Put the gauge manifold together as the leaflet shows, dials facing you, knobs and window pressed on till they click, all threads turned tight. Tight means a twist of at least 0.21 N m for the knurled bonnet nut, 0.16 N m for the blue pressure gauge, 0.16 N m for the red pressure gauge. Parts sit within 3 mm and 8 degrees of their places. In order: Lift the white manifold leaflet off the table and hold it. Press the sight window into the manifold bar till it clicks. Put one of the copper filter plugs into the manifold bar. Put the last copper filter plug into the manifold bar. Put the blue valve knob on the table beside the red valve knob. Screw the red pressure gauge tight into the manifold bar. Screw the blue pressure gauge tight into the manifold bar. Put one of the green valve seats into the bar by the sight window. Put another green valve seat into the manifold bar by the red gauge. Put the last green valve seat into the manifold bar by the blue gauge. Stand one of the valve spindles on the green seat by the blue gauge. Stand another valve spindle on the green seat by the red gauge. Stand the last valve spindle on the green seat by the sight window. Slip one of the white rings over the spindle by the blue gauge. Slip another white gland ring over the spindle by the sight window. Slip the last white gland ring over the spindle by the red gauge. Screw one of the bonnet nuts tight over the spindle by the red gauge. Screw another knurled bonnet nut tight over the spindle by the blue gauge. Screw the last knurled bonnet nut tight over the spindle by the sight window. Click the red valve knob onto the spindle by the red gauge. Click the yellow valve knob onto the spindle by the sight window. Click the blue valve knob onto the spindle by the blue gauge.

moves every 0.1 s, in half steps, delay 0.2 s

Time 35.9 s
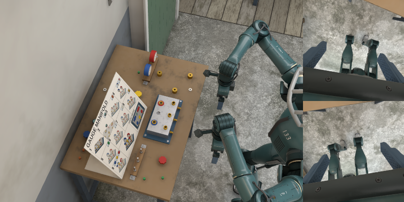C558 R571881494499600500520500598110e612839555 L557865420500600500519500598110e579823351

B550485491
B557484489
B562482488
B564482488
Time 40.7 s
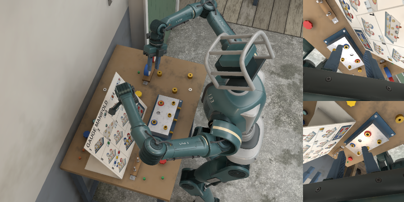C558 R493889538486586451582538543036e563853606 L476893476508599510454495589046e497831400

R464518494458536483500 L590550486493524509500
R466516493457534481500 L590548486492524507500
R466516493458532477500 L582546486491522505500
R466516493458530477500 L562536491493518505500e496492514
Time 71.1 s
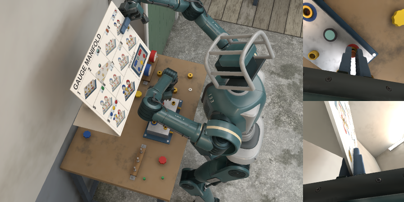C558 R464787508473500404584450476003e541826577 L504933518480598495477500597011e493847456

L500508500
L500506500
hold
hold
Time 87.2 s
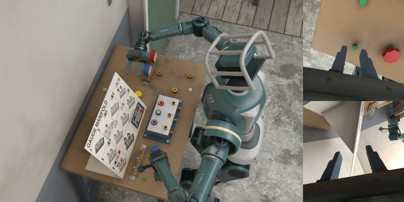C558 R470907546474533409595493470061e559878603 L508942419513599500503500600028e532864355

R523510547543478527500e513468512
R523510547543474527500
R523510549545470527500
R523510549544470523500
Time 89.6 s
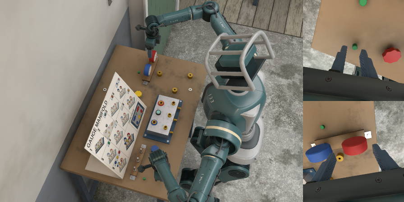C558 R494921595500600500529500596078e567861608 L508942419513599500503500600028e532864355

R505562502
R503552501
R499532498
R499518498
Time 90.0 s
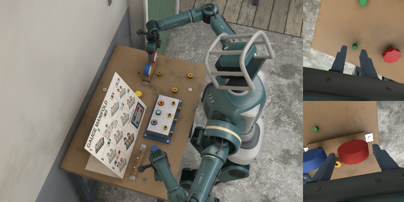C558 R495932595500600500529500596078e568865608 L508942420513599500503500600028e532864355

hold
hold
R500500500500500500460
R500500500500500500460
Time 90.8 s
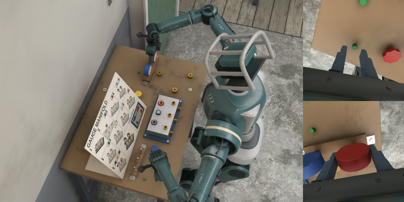C558 R495935595500600500529500596065e567866608 L508942419513599500503500600028e532864355

R500500500500500500490
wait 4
R500474500
R501448497
R502420487
R506412468e504462501
R507424440
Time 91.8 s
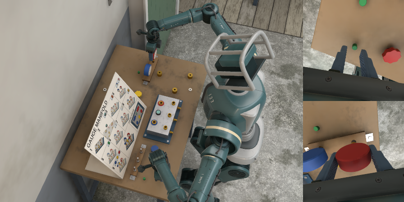C558 R495925594500600500529500596065e568863609 L508942420513599500503500600028e532864355

R511448416
R514476400
R514494395
R514504394
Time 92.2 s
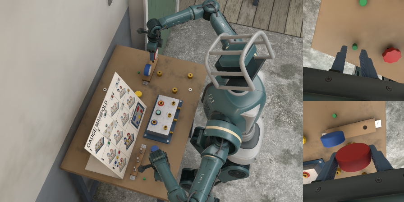C558 R498913575500600500529500596065e566858607 L508942419513599500503500600028e532864355

R514506394
R514508394
R516510393e449492469
R516510393
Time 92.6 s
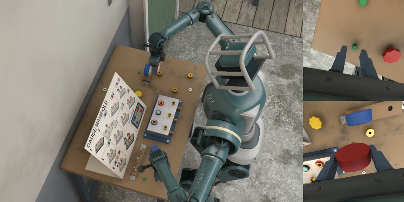C558 R501915552500600500529500596065e557858603 L508942419513599500503500600028e532864355

R514508394
R514510395
R514514400
R511520422
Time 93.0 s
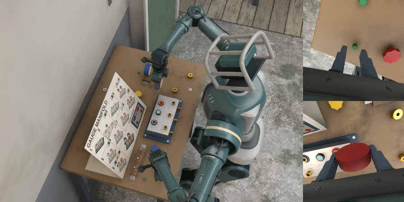C558 R503917532500600500529500596065e544857594 L508942420513599500503500600028e532864355

R506524451
R503516478
hold
hold
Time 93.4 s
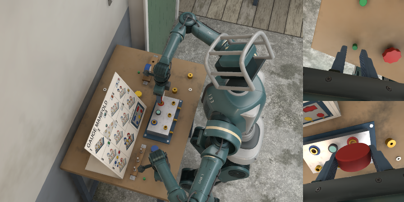C558 R505921520500600500529500596065e537859587 L508942419513599500503500600028e532864355

hold
R500504500
R500510500
R501512502
R500512500
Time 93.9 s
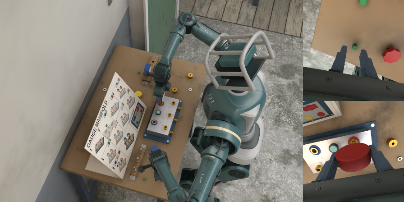C558 R505922520500600500529500596065e537860587 L508942419513599500503500600028e532864355

R500510500
R500508500
R500504500
hold
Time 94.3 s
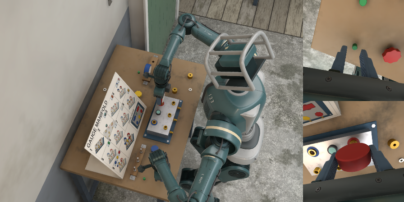C558 R505924520500600500529500596065e537861587 L508942419513599500503500600028e532864355

hold
R500502500502544499500
R500502500502588499500
R500502500502606499500e497498497
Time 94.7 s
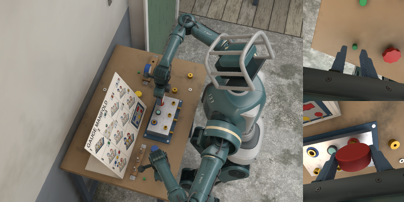C558 R505925520500600500540500592065e537861587 L508942419513599500503500600028e532864355

R500502500502608499500 Le498498501
R500502500501608497500
R500502500501608497500e497498497
R500502500501608497500 Le500500500
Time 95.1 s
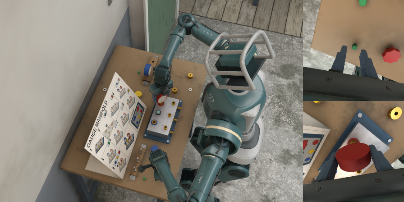C558 R505925520499600500596501526065e537862587 L508942419513599500503500600028e531864355

R500502500499608498500
R500502500499608498500e500500500
R500502500499608498500
R500502500499608498500
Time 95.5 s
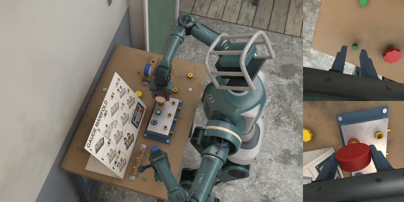C558 R505925520499600501591501458065e537861587 L508942419513599500503500600028e532864355

R500502500499608498500
R500502500499608498500
R500502500499608498500
R500502500497608499500e503498503
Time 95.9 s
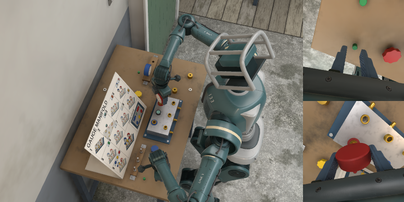C558 R505925520499600501533501406065e537862586 L508942419513599500503500600028e531864355

R500502500497608499500
R500502500497608499500
R500502500497608499500
R500502500497608499500
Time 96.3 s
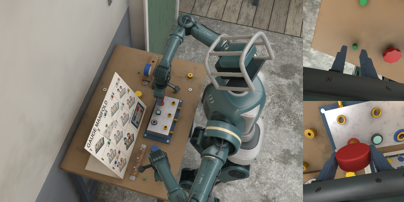C558 R505925520500600501456501410065e537861586 L508942419513599500503500600028e532865355

R500502500498608501500
R500502500498608501500
R500502500498602501500
R500502500498568501500
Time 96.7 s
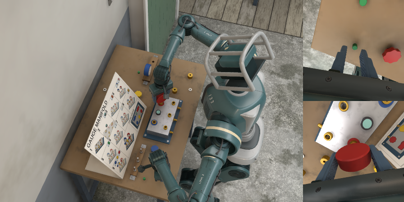C558 R505925520500600501405501469065e537862586 L508942419513599500503500600028e532865355

R500502500498534501500
R500502500498516501500e501496504
R500502500498512501500
R500502500498510501500
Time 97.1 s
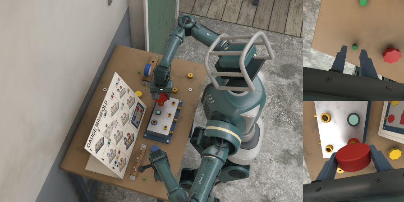C558 R505925520501600501400500503065e537862586 L508942419513599500503500600028e532864355

R500502500498510501500
R500502500498512501500
R500502500498512501500
R500502500498512501500
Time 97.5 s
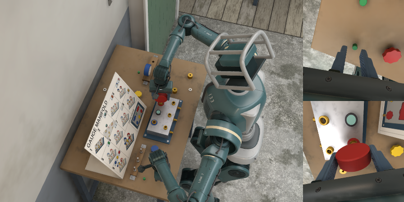C558 R505925520501600500401500512065e537862586 L508942419513599500503500600028e531863355

R500502500498512501500
R500502500498512501500
R499502498498510501500
R501500485499502503500e497564492
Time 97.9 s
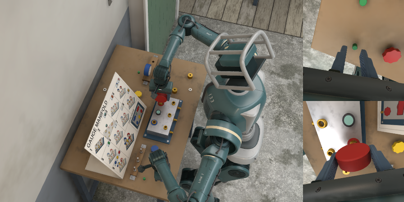C558 R505925520501600500402500522065e537862587 L508942419513599500503500600028e531863355

R498498482499502504500e504642480
R497498492497512503500e521680469
R497498499496518501500e526640465
R497498499496516501500e521592469
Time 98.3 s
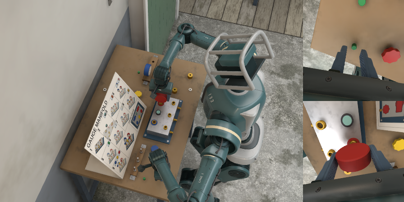C558 R505925520501600502404500526065e539886583 L508942420513599500503500600028e532864355

R497498499496514501500e514560472
R497500499
Re506516494
hold
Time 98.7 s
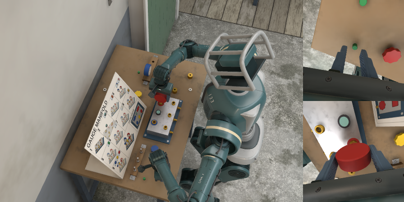C558 R505925520501600501407500536065e541899578 L508942419513599500503500600028e532864355

hold
R497500499498500501515
hold
hold
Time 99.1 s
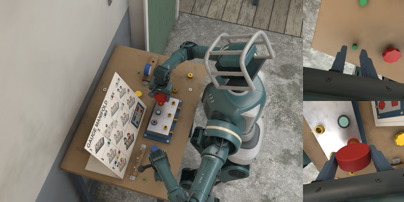C558 R505925520501600501407500536068e542900577 L508942419513599500503500600028e532864355

R501500502498500501500
R501500502498498501500
R500500500500464500500e493464522
R501500497501422502500e485418541
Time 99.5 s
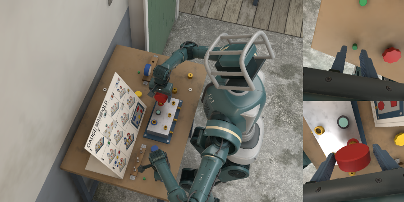C558 R505925520500600500407500536080e542900577 L508942419513599500503500600028e532864355

R500498500501400502500e485402543
R501500502500396500500
R501500502500396500500
R500500500500394500500
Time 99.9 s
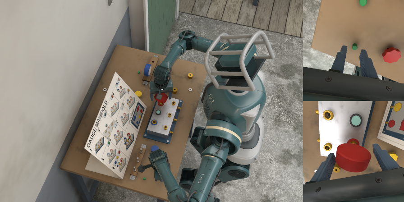C558 R505925520500600500404500471080e539885584 L508942419513599500503500600028e532864355

R500498500500392500500
R500500500500394500500
R500500500500394500500
R500500500500394500500
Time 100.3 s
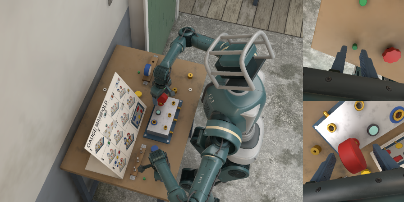C558 R505925520500600500453500412080e539882585 L508942419513599500503500600028e532864355

R500500500500394500500
R500500500498394501500
R500500500498394501500
R500500500501394502500
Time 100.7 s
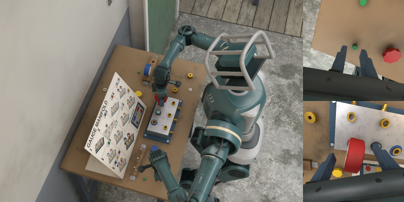C558 R505925520501600500529500404080e538879586 L508942419513599500503500600028e532864355

R500500500501394502500
R500500500500394500500
R500500500500394500500
R500500500500394500500
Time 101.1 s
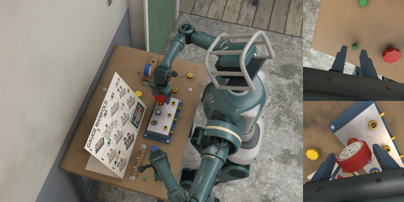C558 R505925520500600501588500453080e538877586 L508942419513599500503500600028e532864355

R500500500500394500500
R500500500500394500500
R500500500498394501500
R500500500498394501500
